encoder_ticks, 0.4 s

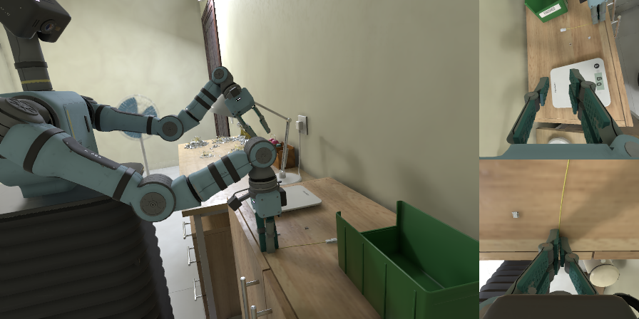R joints 48 4 64 3 -111 -1, 510 -240 816, 1 0 -100, -1 -100 0, 1. L joints 67 -8 66 29 -104 98, 587 25 1043, 33 -56 -76, -89 9 -45, 32. Torso joints 293. Camera 350 -806 1195, 18 95 -26, 97 -22 -11
2590,2091,2777,2079,787,2035,1,2813,1956,2800,2376,860,3164,32,293

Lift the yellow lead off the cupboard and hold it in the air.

2469,2098,3006,2091,742,2048,0,2812,1955,2802,2375,859,3165,32,293
